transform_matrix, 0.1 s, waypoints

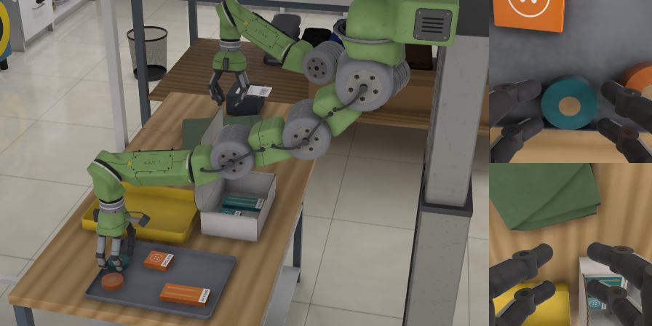R 501 -306 222, 1 14 -99, -100 0 -1, 28, tips 18 -22 146, 18 22 146, -18 22 146, -18 -22 146. L 646 234 27, 0 0 -100, 1 100 0, 49, tips 18 33 147, 18 -33 146, -18 -32 146, -18 33 146. Base. Camera -7 1570 1141, 21 -84 -50, -97 -24 -1
right matrix: -0.004 -1.000 0.006 0.501 -0.990 0.004 0.141 -0.306 -0.141 -0.006 -0.990 0.222; gripper: 0.028; thumb: 0.018 -0.022 0.146; index: 0.018 0.022 0.146; middle: -0.018 0.022 0.146; ring: -0.018 -0.022 0.146
left matrix: -1.000 0.006 0.002 0.646 0.006 1.000 -0.002 0.234 -0.002 -0.002 -1.000 0.027; gripper: 0.049; thumb: 0.018 0.033 0.147; index: 0.018 -0.033 0.146; middle: -0.018 -0.032 0.146; ring: -0.018 0.033 0.146
base: 0.000 0.000 0.000

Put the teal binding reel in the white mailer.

right matrix: -0.012 -1.000 0.005 0.501 -0.990 0.012 0.142 -0.306 -0.142 -0.003 -0.990 0.222
left matrix: -1.000 0.000 0.008 0.647 0.000 1.000 0.005 0.234 -0.008 0.005 -1.000 0.018; thumb: 0.018 0.032 0.147; middle: -0.018 -0.032 0.147
